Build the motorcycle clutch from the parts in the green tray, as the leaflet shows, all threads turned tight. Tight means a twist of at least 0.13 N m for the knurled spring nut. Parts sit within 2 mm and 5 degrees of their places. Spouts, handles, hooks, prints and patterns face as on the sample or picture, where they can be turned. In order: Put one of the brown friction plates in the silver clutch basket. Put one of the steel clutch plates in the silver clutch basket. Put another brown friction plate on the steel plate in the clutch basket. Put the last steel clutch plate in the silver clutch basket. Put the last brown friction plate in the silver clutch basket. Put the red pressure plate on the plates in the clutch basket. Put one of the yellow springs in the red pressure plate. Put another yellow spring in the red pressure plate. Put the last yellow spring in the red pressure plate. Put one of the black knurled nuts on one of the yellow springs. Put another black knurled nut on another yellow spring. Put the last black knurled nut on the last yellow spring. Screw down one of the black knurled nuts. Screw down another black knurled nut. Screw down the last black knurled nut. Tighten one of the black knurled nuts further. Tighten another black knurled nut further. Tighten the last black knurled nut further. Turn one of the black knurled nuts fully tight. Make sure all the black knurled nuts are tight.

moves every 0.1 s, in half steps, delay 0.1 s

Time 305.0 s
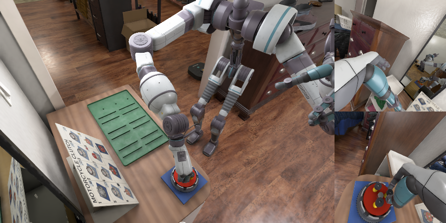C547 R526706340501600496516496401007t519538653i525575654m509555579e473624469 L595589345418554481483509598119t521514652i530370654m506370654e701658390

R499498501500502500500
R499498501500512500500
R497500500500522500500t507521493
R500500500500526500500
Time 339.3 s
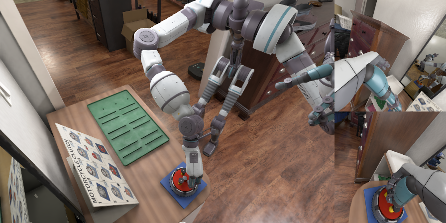C547 R537706338501600496497497400013t518540652i533572654m508575654e480615460 L595589345418554481483509598119t521514652i530370654m506370654e701658390

hold
Rt507525491i498490496m500487494
hold
R499498499500504500500e503494494
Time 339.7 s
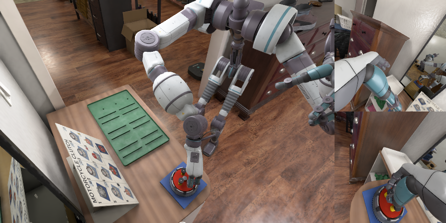C547 R537706338499600496488496401013t518540652i533572654m509575654e481616459 L595589345418554481483509598119t521514652i530370654m506370654e701658390

R499498499500514500500e505496494
R499498499500522500500
R499498499500524500500
R499498499500520500500
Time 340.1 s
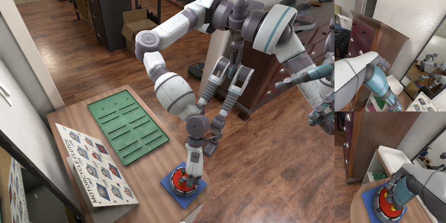C547 R537706338499600496477496403013t518540652i533572654m509575654e482617458 L595589345418554481483509598119t521514652i530370654m506370654e700658390

R497498500500512500500t509525491
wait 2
Rt506516496i499494498m499491497
Rt501503500i500499500m500498500
Rt500499500i500501500m500501500
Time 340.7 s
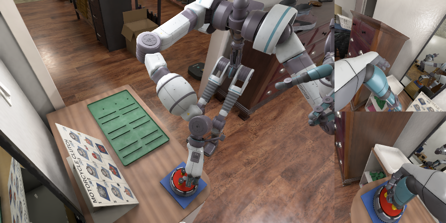C547 R537706338499600496471496404013t517540652i533572654m509576654e483618458 L595589345418554481483509598119t521514652i530370654m506370654e701658390

hold
R500500500t500500499i500501499m500501499
Rt500500499i500501500m500501500
Rt500498500i500503500m500503500
Rt500498500
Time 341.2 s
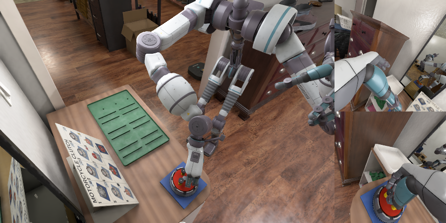C547 R537705338499600496470496405019t517537652i534575654m509578655e483618458 L595589345418554481483509598119t521514652i530370654m506370654e700658390

hold
Rt502499500i500502500m500501500
Rt503500501i500503501
Rt504500501
hold
Ri500501500
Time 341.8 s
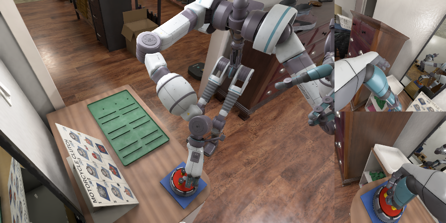C547 R537705338499600496470496405024t519535653i534579655m509580655e483618458 L595589345418554481483509598119t521514652i530370654m506370654e700658390

hold
R500500500500494503500
R501500501500482506500
R501500501500472508500e492482506
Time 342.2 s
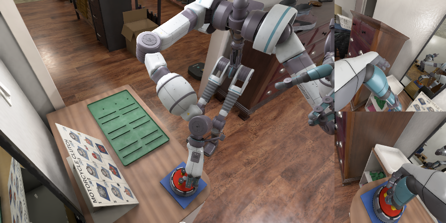C547 R537705338498600497474496404024t521535653i534580655m509580655e483617457 L595589345418554481483509598119t521514652i530370654m506370654e700658390

R499500501499466510500
R500500500499466510500
R501500501500466508500e493480505
R501500501500466508500
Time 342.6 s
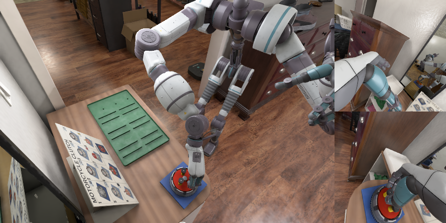C547 R537706338491600495498495400024t521535653i534580655m509580655e481614458 L595589345418554481483509598119t521514652i530370654m506370654e700658390

R500500500499466507500
R499502501500466508500e499478499
R499500501500468508500
R500498500499472507500
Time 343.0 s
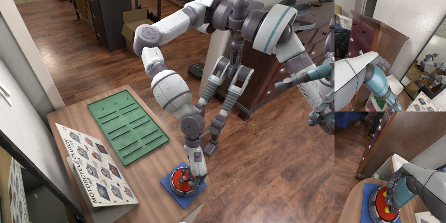C547 R537705338486599492527496404024t521535653i534580655m509580655e481608458 L595589345418554481483509598119t521514652i530370654m506370654e700658390

R501500501500484503500
hold
hold
hold
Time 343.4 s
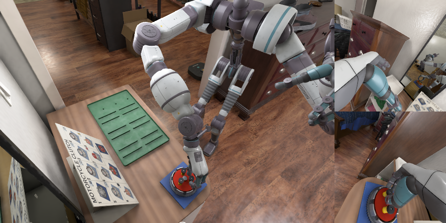C547 R537705338485598491533496406024t521535653i534580655m509580655e481607458 L595589345418554481483509598119t521514652i530370654m506370654e700658390

hold
hold
R500502500
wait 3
Rt501503500i500497500m500497500
Rt501506500i500495500m500495500
Ri500495500m500495500
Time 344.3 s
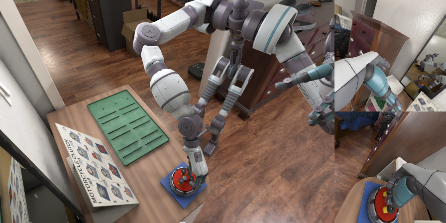C547 R537706338485598491533496406023t521536653i534580655m509580655e481608458 L595589345418554481483509598119t521514652i530370654m506370654e700658390

Rt500501500i500495500m500495500
Rt500499500i500495500m500499500
Rt501509498i499496499m499496498
Rt502520494i498493497m499492496
R499502501t503526491i498491496m499489495
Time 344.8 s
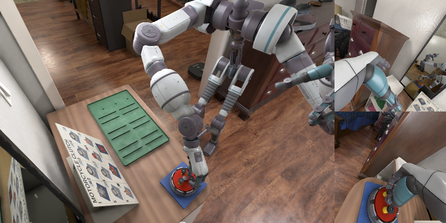C547 R537706338485598491533496406017t521538654i534574655m509576655e481608458 L595589345418554481483509598119t521514652i530370654m506370654e701658390

Rt502520493i499492497m499491496
Rt502519494
hold
Ri498491497
hold
Rt502520494
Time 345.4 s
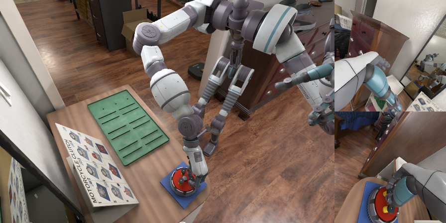C547 R537706339485598491533496406013t521541653i534574654m509575654e481608458 L595589345418554481483509598119t521514652i530370654m506370654e700658390

Rt502521493m500490496
Ri498490496
Rt502522493
hold
Rt502523492
Ri498489496m499489495
R500500500500506500500t502524492
R501500499500520500500e505504494
R501500499500532500500t503525491i498488496m500488495
R501500499500536500500t504526491
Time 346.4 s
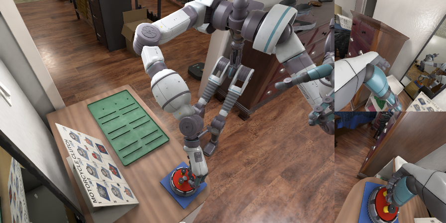C547 R537706339485598492527496404013t520541653i534574654m508575654e481608458 L595589345418554481483509598119t521514652i530370654m506370654e701658389

R500498497499538501500
R500498497500538503500e521510484
R501498496500538503500
R500498497500538500500
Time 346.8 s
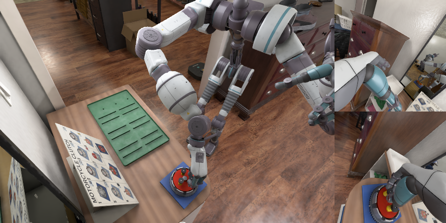C547 R537706339483598496500496400012t517541653i534573654m509575654e484612456 L595589345418554481483509598119t521514652i530370654m506370654e701658389

R499498499500538500500t509526491e525506479
R497500497500538503500
R497500497500534503500t510526491m499485493
hold
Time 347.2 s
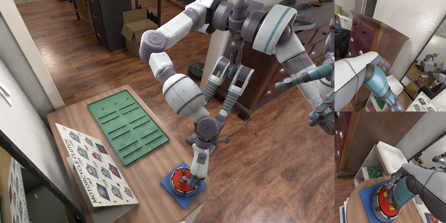C547 R538706338483599501473496404012t517541653i534571653m509576655e489614452 L595589345418554481483509598119t521514652i530370654m506370654e701658389

R494500500501506501500
hold
hold
R500500500500500500500t512527491i498492497
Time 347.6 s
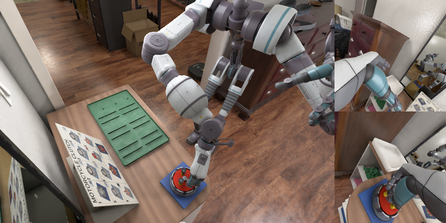C547 R538706338482598502466496406012t517541653i534571653m510577655e491614450 L595589345418554481483509598119t521514652i530370654m506370654e701658389

hold
hold
hold
R500500500500500500500
hold
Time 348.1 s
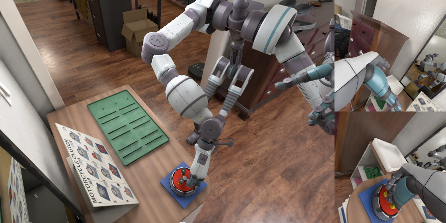C547 R538706338483598502467496406012t518541653i534571653m510577655e491614451 L595589345418554481483509598119t521514652i530370654m506370654e700658389

Rt513527490
hold
Rt511522493i498494498m499487494
Rt500508498i499498499m499495498
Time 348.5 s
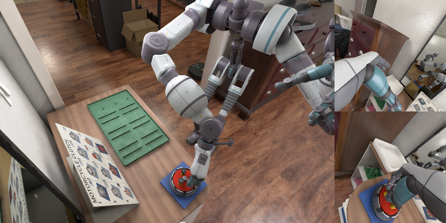C547 R538706338483598502467496406009t528544652i534570653m509577655e491614450 L595589345418554481483509598119t521514652i530370654m506370654e701658389

Rt490497500i500501500m501500500
Rt490495500i501502500m500501500
Rt491497500i501502500
Rt496499499i500502500m500500499
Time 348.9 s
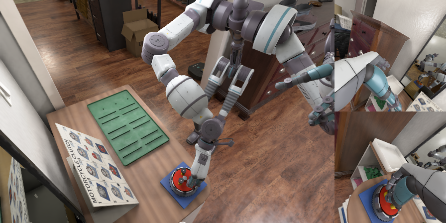C547 R538706338483598502467496406016t521539653i534571653m510579655e491614450 L595589345418554481483509598119t521514652i530370654m506370654e701658389

Rt497498500i500503501m500502500
Rt498496500i500505501m500504500
Ri500505500m500504500
Rt500498500i500503500m500501500
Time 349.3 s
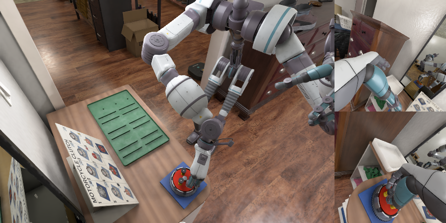C547 R538706338483598502466496406022t517536653i534576654m510582655e491614450 L595589345418554481483509598119t521514652i530370654m506370654e700658389

Rt502500500i500502500
R499500499500502500500t503500500i499502500m500498499
R497500500t503500500i499502500
R497500500500502500500i499502501
Ri500501501
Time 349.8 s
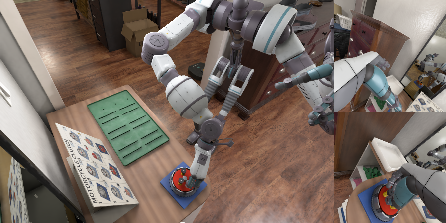C547 R538706338483598502466496406024t520535653i534579654m510581654e491615450 L595589345418554481483509598119t521514652i530370654m506370654e701658389

Rt501500500m499500500
hold
R500498500
R500486500500496500500
R499472501501488499500
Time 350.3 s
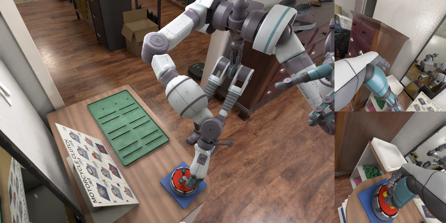C547 R537705338483598502465496406025t521535653i534580655m509581654e491615450 L595589345418554481483509598119t521514652i530370654m506370654e701658389

R497470500501476496500
R496476502501466496500e468478523
R492482500501462493500e467480524
R486486498501462493500e467484527
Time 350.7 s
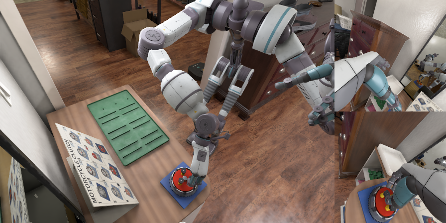C547 R537700338484599500484498401025t521535653i534580655m509581654e486611453 L595589345418554481483509598119t521514652i530370654m506370654e701658389

R481494497501460493500
R479496497501460493500
R479500497502460491500
R477500495502462491500
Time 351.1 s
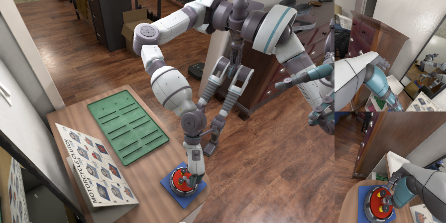C547 R533698337489599498513499401025t521535653i534580655m509581654e480609459 L595589345418554481483509598119t521514652i530370654m506370654e701658389

R477500495501462493500
R477500495501460493500
R477502495501460493500
R477504495501460493500
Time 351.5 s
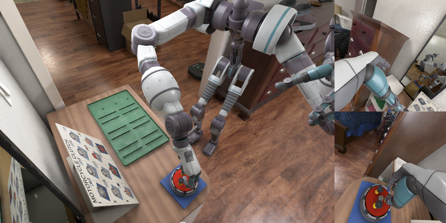C547 R529698337495600497541499409025t521535653i534580655m509581654e477611462 L595589345418554481483509598119t521514652i530370654m506370654e701658389

R480506495501460493500
R484512496501462493500e515552495
R490518496501462496500
R494520497501462496500
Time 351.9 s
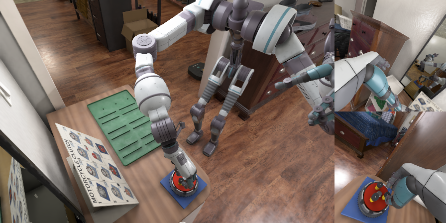C547 R525700336501600497565497424025t521535653i534580655m509581654e478622463 L595589345418554481483509598119t521514652i530370654m506370654e701658389

R499526499501474496500
R499528499501488499500
R500520500
R499508501
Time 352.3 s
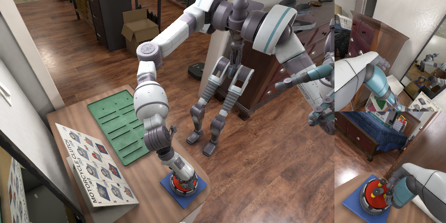C547 R525706336503600498576496436025t521535653i534580655m509581654e484631460 L595589345418554481483509598119t521514652i530370654m506370654e701658389

hold
hold
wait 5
R499500499t500502500i500497500m500498500
Rt500504500i500495500m500496500
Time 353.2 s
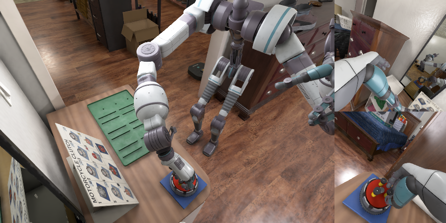C547 R525706336503600498576497435025t521535653i534580655m509581654e484631460 L595589345418554481483509598119t521514652i530370654m506370654e701658389

Ri500495500m500496500
Rt500504500i500495500m500496500
Rt500499500i500494500m500496500
Ri500499500m500496500
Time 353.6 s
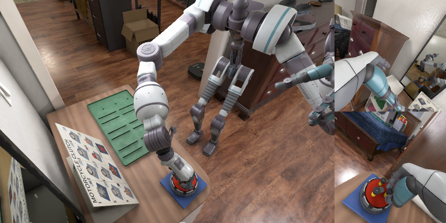C547 R525706336503600498576497435018t521538653i534576655m509577654e484631459 L595589345418554481483509598119t521514652i530370654m506370654e701658389

Ri500500499m500495500
Rt501505499i499496498m500499499
Rt502515496i498491497m500496497
Rt502521494i498488497m500494496
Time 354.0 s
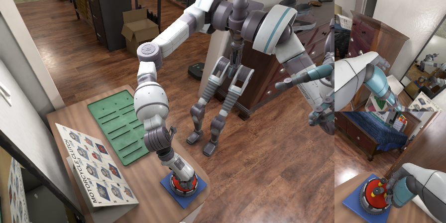C547 R525706335503600498576497435017t521537653i534574655m509574655e484631459 L595589345418554481483509598119t521514652i530370654m506370654e701658389

Rm500493497
Rt502518495
hold
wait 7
R500500500500510500500
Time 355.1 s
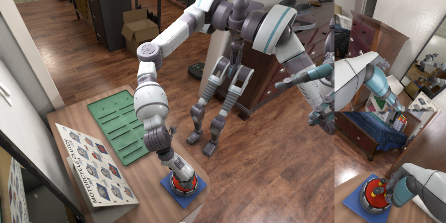C547 R525706336503600498576497435014t521539653i534573655m509574654e484631459 L595589345418554481483509598119t521514652i530370654m506370654e701658389

R500500500500524500500e478480515
R500500500499536501500
R500500500499540501500
R500498500500540500500
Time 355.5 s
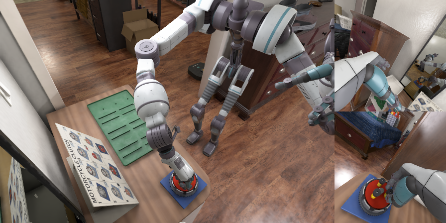C547 R525706336502600498565497424013t520539653i534573655m509574654e481628462 L595589345418554481483509598119t521514652i530370654m506370654e701658389

R500500500499540499500t505518495m499492497
R500500500499540499500e489446500
R500498500500540500500t508520494i498490496m499491496
R500498500500532500500t510523493i497489496m499490495
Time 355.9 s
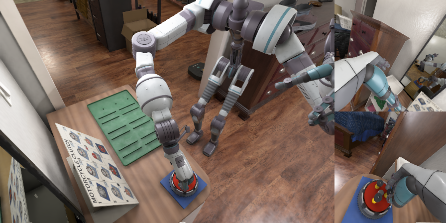C547 R525706336502600497540496409012t516540652i534572655m509574654e477619463 L595589345418554481483509598119t521514652i530370654m506370654e701658389

Rt511525491i497487495m499488494
hold
R497500497500502500500
Ri497489496
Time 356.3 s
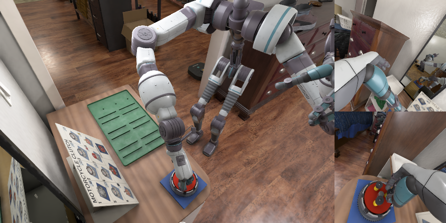C547 R525706336502600496528496404011t520540652i535570654m508575654e477613462 L595589345418554481483509598119t521514652i530370654m506370654e701658389

hold
R497498497500506500500
R497500497501516501500
R499500499501522501500
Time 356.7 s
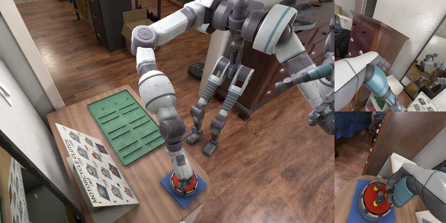C547 R525706336502600496525496403012t520541652i535571654m508575654e477613462 L595589345418554481483509598119t521514652i530370654m506370654e701658389

R499498499500524500500
R497498497500518500500
R497498497500510500500
hold
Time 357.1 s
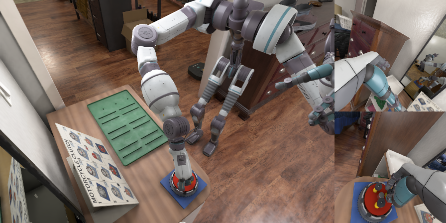C547 R525706336501600496512496401012t520541652i534570654m508575654e477611462 L595589345418554481483509598119t521514652i530370654m506370654e701658389

hold
R500500500500500500500
hold
Rt509524492m500486494
hold
R500500500500500500500
hold
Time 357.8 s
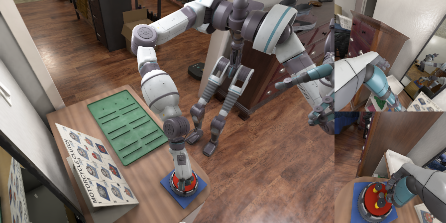C547 R525706336501600496512496401012t520541652i534570654m509576654e477611462 L595589345418554481483509598119t521514652i530370654m506370654e700658389

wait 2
Rt508523492
Rt504511497i498495498m500493497
Rt500499500i500501500m500499500
Rm500501500
Ri500501500
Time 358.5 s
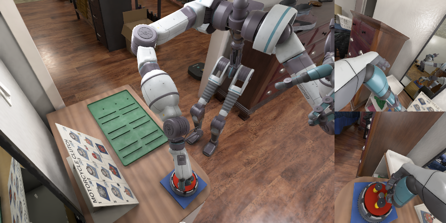C547 R525706336501600496512496401014t520539652i535571654m509577655e477611462 L595589345418554481483509598119t521514652i530370654m506370654e701658389

Rt501500500m500501500
Rt501499500i500501500m500501500
Rt501496500i500504500m500504500
Rm500504499
Ri500504499
Rt501500500i500503500m500500499
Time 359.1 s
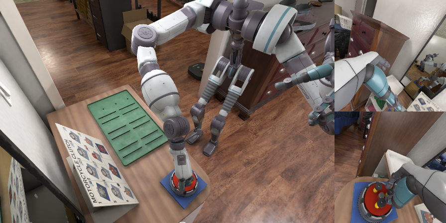C547 R525706336501600496512496401022t520536653i535575655m509581655e477612462 L595589345418554481483509598119t521514652i530370654m506370654e700658389

R499500499i499504500m500499500
R497498497500502500500
R497498497t500500501m500499501
hold
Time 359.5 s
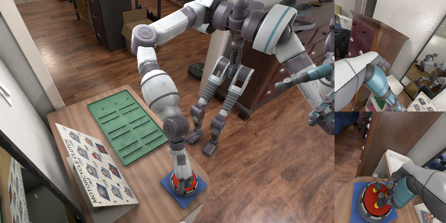C547 R525706336501600496511496401024t521535652i534579654m509581654e477612462 L595589345418554481483509598119t521514652i530370654m506370654e700658389

hold
hold
R500498500501502501500
R500486500500506500500
R500474500497510497500
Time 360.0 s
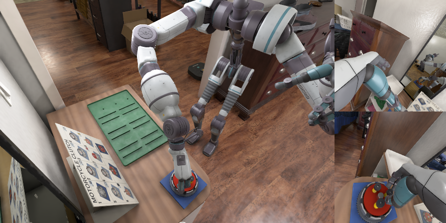C547 R525706336501600497510497401024t521535653i534580654m509580655e477611462 L595589345418554481483509598119t521514652i530370654m506370654e701658389

R499472501497520494500
R499478507495532490500
R500484511494536489500e486506515
R501490514495536490500
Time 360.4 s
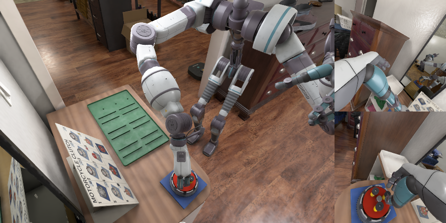C547 R525700336505600493491493401024t521535653i534580654m509580655e474611465 L595589345418554481483509598119t521514652i530370654m506370654e700658390

R505492515495536490500
R506498520495536490500
R505500521495536490500
R505500521494536489500e493524510
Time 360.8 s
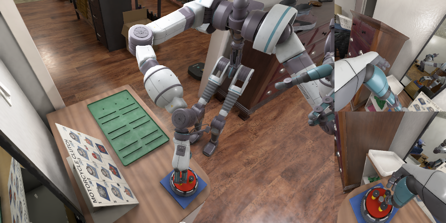C547 R526698339510599488468492406024t521535653i534580654m509580655e473615467 L595589345418554481483509598119t521514652i530370654m506370654e700658390

R507502522495536490500
R505502521495536490500
R505502521495536490500
R505506521495534490500e503524503
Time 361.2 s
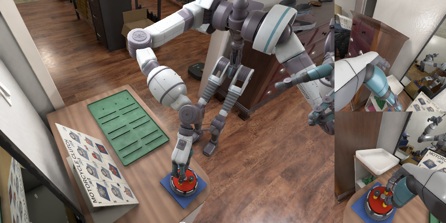C547 R527698344514597480441492420024t521535653i534580654m509580655e471622470 L595589345418554481483509598119t521514652i530370654m506370654e701658389

R505508518495536490500e507522498
R505514515495536490500
R505520510495536490500
R502524504497532492500
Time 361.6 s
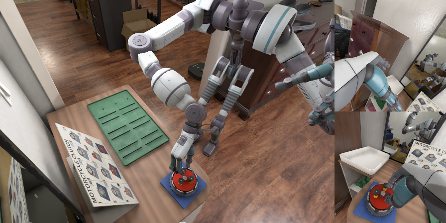C547 R528700347515595473423494436024t521535653i534580654m509580655e472627470 L595589345418554481483509598119t521514652i530370654m506370654e701658389

R501528501498520496500
R503526500499508499500e510514495
R500516500
hold
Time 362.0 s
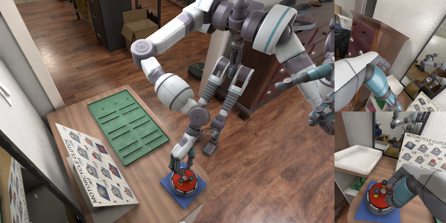C547 R528706348514594468414496450024t521535653i534580654m509580655e475633469 L595589345418554481483509598119t521514652i530370654m506370654e701658389

hold
hold
Rt500503500i500499500m500498500
Rt500506500i500496500m500495500
Rm500495500
